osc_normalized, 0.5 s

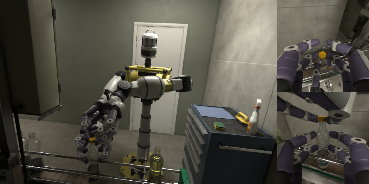R 1150 93 161, 84 53 -9, 53 -85 -1, 44, tips 29 -35 233, 29 34 233, -29 30 233, -29 -31 234. L 1166 98 272, 90 -1 -44, -1 -100 0, 25, tips 29 25 235, 29 -25 235, -29 -27 235, -29 25 235. Camera 1649 486 632, -91 -33 -25, -36 93 6

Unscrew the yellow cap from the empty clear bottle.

[0.000, 0.002, 0.000, 0.000, 0.000, 0.000, 0.71, 0.000, 0.000, 0.000, 0.000, -0.005, 0.006, 0.000, 0.000, 0.000, 0.000, 0.000, 0.000, 0.001, 0.008, 0.010, -0.005, -0.012, 0.621, 0.75, 0.000, 0.000, 0.000, 0.000, 0.000, 0.000, 0.000, 0.015, -0.006, 0.000, 0.000, 0.000]
